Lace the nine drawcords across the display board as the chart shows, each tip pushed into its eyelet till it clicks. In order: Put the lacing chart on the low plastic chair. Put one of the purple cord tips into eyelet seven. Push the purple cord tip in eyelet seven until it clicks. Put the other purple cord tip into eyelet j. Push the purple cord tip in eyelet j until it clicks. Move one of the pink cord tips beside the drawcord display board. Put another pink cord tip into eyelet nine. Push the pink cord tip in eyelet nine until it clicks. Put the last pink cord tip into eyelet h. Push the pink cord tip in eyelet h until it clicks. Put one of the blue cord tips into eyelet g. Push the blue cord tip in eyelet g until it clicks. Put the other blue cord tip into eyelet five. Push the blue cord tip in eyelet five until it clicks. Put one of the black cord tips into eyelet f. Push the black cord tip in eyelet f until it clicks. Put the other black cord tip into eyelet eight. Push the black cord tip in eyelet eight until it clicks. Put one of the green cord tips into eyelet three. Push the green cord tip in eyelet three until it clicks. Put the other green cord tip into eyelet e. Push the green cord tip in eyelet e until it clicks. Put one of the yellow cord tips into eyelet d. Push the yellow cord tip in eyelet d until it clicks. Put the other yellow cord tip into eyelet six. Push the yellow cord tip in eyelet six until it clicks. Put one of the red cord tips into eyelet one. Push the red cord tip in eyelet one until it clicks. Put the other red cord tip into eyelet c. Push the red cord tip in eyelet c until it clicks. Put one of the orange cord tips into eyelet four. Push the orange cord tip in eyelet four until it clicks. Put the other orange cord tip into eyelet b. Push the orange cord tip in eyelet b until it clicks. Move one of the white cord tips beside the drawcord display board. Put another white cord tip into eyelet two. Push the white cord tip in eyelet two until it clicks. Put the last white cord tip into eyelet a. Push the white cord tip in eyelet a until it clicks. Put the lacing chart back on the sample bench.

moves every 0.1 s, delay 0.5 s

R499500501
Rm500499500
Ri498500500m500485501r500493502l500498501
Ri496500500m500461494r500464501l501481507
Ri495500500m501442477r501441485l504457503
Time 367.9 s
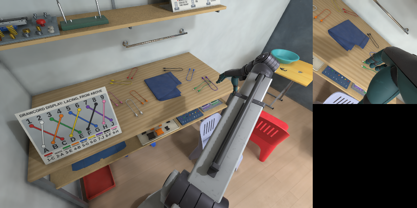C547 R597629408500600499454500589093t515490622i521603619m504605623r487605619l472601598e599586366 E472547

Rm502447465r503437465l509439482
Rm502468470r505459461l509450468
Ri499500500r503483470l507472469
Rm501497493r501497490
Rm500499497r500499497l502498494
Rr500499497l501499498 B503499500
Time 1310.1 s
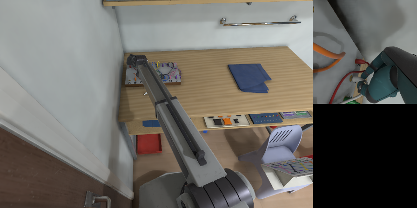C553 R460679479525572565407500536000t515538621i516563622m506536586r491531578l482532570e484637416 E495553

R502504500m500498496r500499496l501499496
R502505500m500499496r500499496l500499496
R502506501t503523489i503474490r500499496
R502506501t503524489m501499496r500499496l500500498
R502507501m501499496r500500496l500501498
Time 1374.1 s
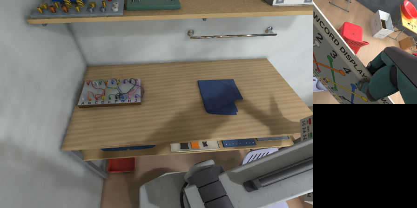C553 R688613307469595502594531486000t515541622i522554621m505552622r488548619l472552607e656566298 E495553

R468497538501484501500
R470498536500485501500
R474498530500487500500
R480498524501490500500t500530483r501495498
R489499514501494501500
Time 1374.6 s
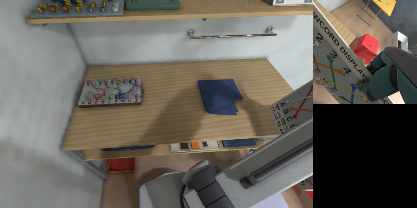C553 R672610325470595492594531516000t515541622i522554621m505552622r488548619l472552607e641565311 E495553

hold
hold
hold
hold
hold
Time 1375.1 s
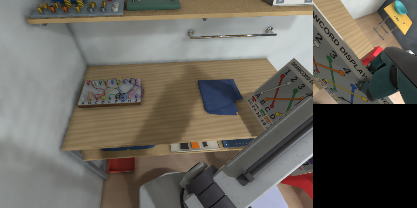C553 R660610339472595486588531536000t515541622i522554621m505552622r488548619l472552607e632564320 E495553

hold
R499500502
hold
hold
hold
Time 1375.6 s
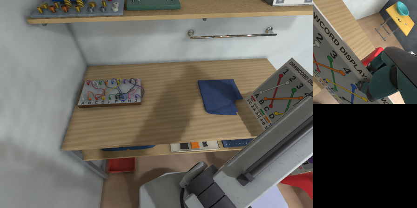C553 R660610339471595486588532536000t515541622i522554621m505552622r488548619l472552607e632564320 E495553

R489498507500497500500
R477498514500494500500
R467498521500491500500
R461497524500489500500
R457497526500488500500
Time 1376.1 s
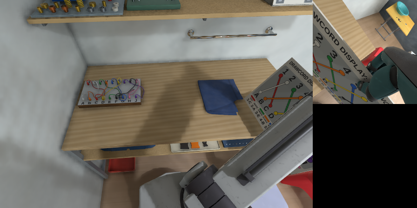C553 R660610339471595486588532536000t515541622i522554621m505552622r488548619l472552607e632564320 E495553

R455497527500488500500
R454497527500488500500
R453497527500488501500
R453497526500487501500
R453497525500487501500
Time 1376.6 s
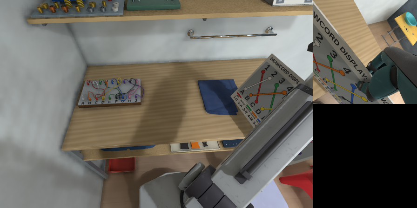C553 R642609349475595482581531550000t515541622i522554621m505552622r488548619l472552607e618564327 E495553

R453497524500487501500
R452497523500488501500
R451498521500488501500
R451498520501487501500t501530483i498479490
R451498519501487501500
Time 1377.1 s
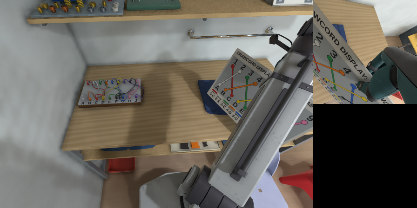C553 R616608363480595476566531568000t515541622i522554621m505552622r488548619l472552607e598564336 E495553

R451498517500488501500
R450498515500488501500
R449498514500488501500
R448498511500488501500
R448498508500488501500
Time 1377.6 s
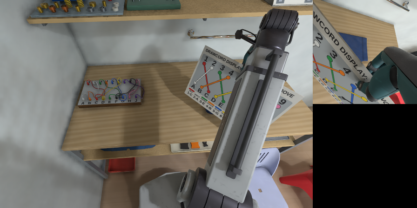C553 R590607373487595472548531582000t515541622i521554621m505552622r488548619l472552607e578563343 E495553

R448499505500489502500
R448499503500489502500
R448499499499489501500
R449500496499490501500
R449500495500490501500
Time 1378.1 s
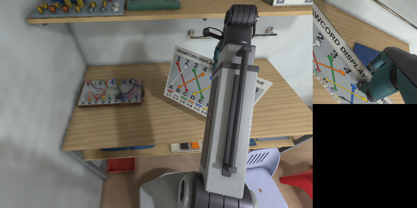C553 R562606378494595469528531591000t515541622i521554621m505552622r488548619l472552607e558563347 E495553

R449500494500490501500
R449501493499491501500
R449502492499491501500
R449503491499491502500
R449504490499492502500
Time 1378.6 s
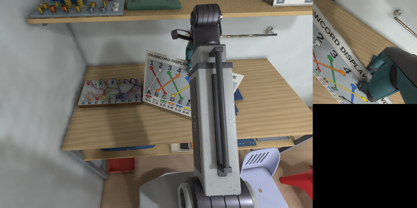C553 R533606377500595468510532594000t515541622i521554621m505552622r488548619l472552607e537563345 E495553

R450504490500492501500
R450504489500493501500
R451505488499494501500
R452507487499494501500
R452508486499494501500
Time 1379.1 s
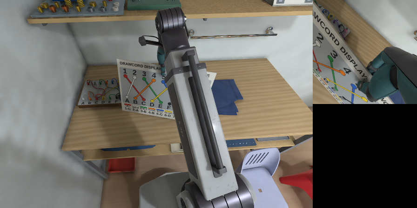C553 R505608371505594467493533594000t515541622i521554621m505552622r488548619l472552607e516564342 E495553

R452508486499495501500
R452510486500495501500
R453512486500495502500
R456514486499496502500
R461516488499497501500
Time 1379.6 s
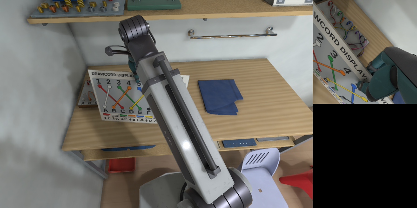C553 R478612363509594467482534592000t515541622i521554621m505552622r488548619l472552607e495567336 E495553

R470517491499497501500
R479517495
R488514498
R494510499
hold
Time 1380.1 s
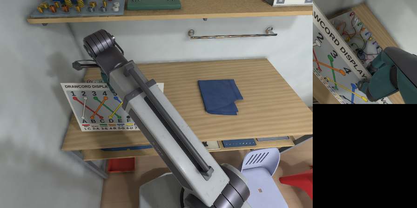C553 R454619355512594468474534590000t515541622i521554621m505552622r488548619l472552607e475573331 E495553

R500500501500500500500t502530483m499493496
R501499502
hold
Rm501496498
R501499501
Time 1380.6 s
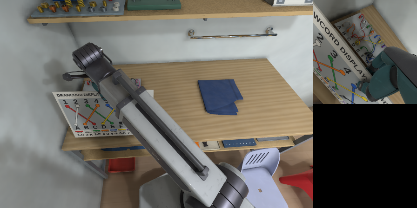C553 R447626352511594468472534590000t515541622i521554621m505552622r488548619l472552607e470578329 E495553

hold
R502499501m500494498
hold
hold
hold
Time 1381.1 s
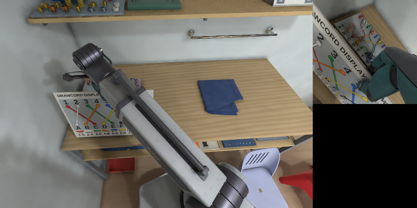C553 R447626353512594468472534590000t515541622i521554621m504552622r488547619l472552607e470578329 E495553

R501500497i499478490m501496498
R500502493
R500504494
R500505497
R500504503499500500500i499479490m501495497
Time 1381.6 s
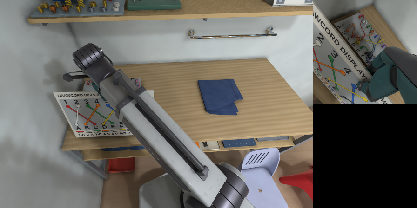C553 R447626353512594468472534590000t515541622i521554621m503551622r488548619l472552607e470578329 E495553

R500503509498500500500
R500503514497500500500
R500503517496500500500
R500504518496500500500
R500506519496500500500
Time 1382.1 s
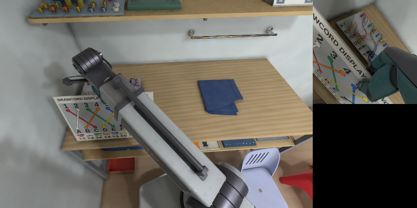C553 R447629350512594467472535590000t515541622i521554621m504551622r488547619l472552607e470580327 E495553

R500506519496500500500
R500506517496500500500
R500506515497500500500
R500506514497500501500
R500505511498500501500
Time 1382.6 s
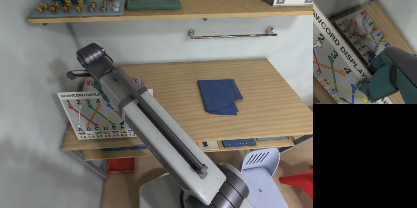C553 R446631358512591461473541587000t515541622i521554621m504551622r488547619l472552607e468582338 E495553

R501504509499501500500
hold
R501501502500500500500
hold
R501500500
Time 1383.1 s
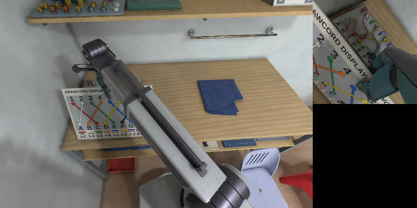C553 R445635366512588455472547584000t515541622i521554621m504551622r488547619l472552607e467584348 E495553

Rt501523489i499483493m500496498r501497498
Rt500508497i500494498m500499499r500499500
Rt500499500i500501500m500501500r500501500
Rl500501500
Rt500499500m500501500r500501500l500502500
R501499501i499500500m500501500r500501500
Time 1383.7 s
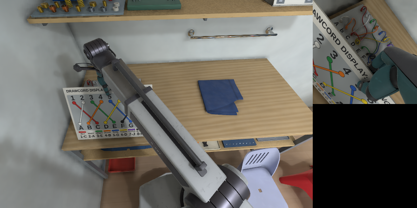C553 R445635367513588454473547584000t515541622i521554621m504552622r488548619l472552607e467584350 E495553

Rt500497500i500502501m500503500r500503500l500504501
Rt499493499i500506501m500507500r500507500l499507501
Rt499494499i500507501m500507500r500510500l500508501
Rt500496500i500506501r500506499
Ri500502500r500507500l501505500
Ri500499500l500505500
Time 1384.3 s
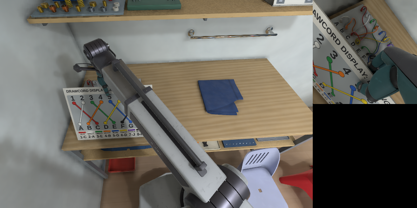C553 R445635367513588455473547584002t516539622i521557621m504554622r488550619l473553607e467584349 E495553

Rt500499500i500499500m500502500r500505501
Rt500496500i500503500m500506500r500506500l500505500
Rt500492500i500507500m500509500r500509500l501506500
Ri500507500l500506500
Rt500495500i500505500l500505500
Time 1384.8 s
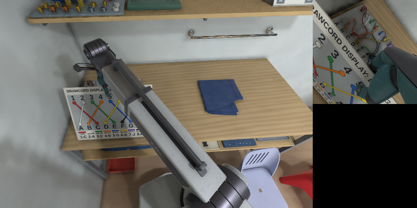C553 R445635367513588455473547584015t515532622i521564623m504561622r487561619l473563608e467584349 E495553

Ri500502499
Rl500502500
hold
hold
hold
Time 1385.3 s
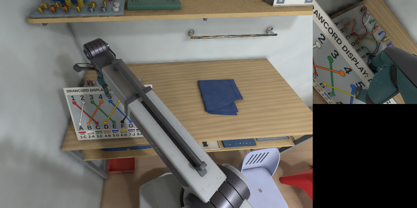C553 R445635367513588455473547584029t515525622i521570624m504570622r487571619l473571608e467584349 E495553

R501494504t500497500i500502500m500503500r500502500l500502500
R501487508t500494500i500506500m500506500r500506500l500506499
R502480512t500491500i500509500m500509500r500509500l500509499
R505475515501500500500t500489500i500511500m500511500r500511500l500510498
R516470518503500501500t500491500i500509500m500509500r500509500l500508498
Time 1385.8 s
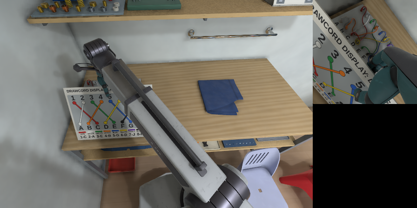C553 R445635367513588455473547584031t515524622i521571623m504571622r487571619l473573608e467584349 E495553

R528469519505501502500t500494500
R539475516507501502500
R547483512509501502500
R551489510510501502500
R551493510509501502500
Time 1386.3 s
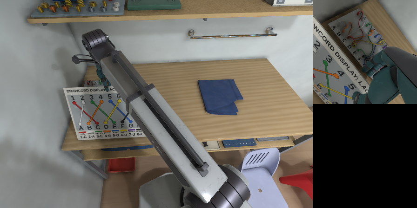C553 R447626372512589456473546585051t515514622i521581623m504581623r487582619l472583606e469574355 E495553

R551496511508501501500
R551497513507501501500
R551499513507501501500
R552500513507501501500
R551501513506501501500
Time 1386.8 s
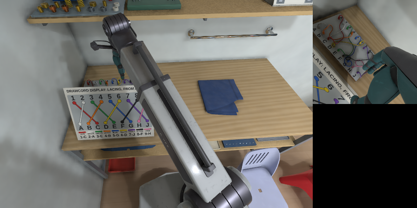C553 R470615380507595470473531591059t515510622i521585623m504585622r487585619l472586605e492569351 E495553

R551502512505501500500
R552503511505501500500
R552504510504501500500
R551505508503501500500
R551506507502501500500
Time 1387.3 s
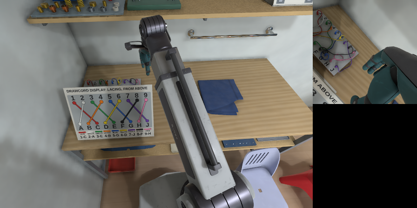C553 R497614387503598483474517595059t515510622i521585623m504585622r487585619l472586605e517571350 E495553

R551506506502500499500
R549506505
R542507503
R534506502
R525504502
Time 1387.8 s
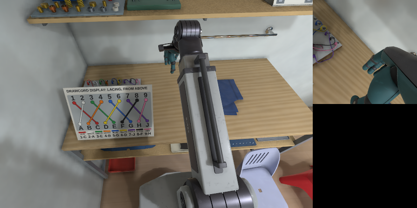C553 R525616393502599490475510596059t515510622i521585623m504585622r487585619l472586605e540575350 E495553

R517502502
R509501502
R503501501
hold
hold
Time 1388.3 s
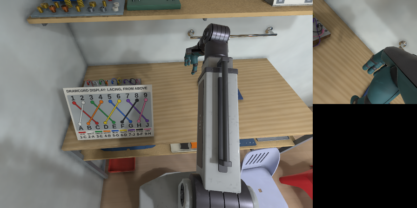C553 R549619395502600491474509596059t515510622i521585623m504585622r487585619l472586605e556577350 E495553

hold
hold
R500500501
R499500501
hold
hold
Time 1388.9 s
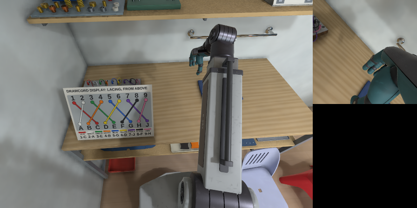C553 R551620395502600491475509596059t515510622i521585623m504585622r487585619l472586605e558577351 E495553

hold
hold
hold
hold
hold
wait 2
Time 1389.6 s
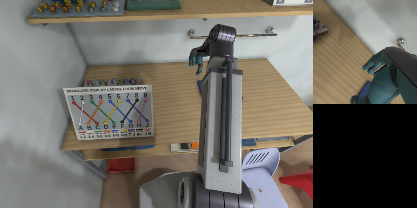C553 R551620395502600491475509596059t515510622i521585623m504585622r487585619l472586605e557577351 E495553

hold
hold
hold
hold
hold
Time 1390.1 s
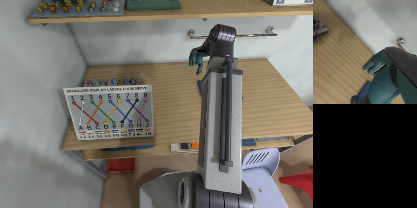C553 R551620395502600491475509596059t515510622i521585623m504585622r487585619l472586605e557577351 E495553

done
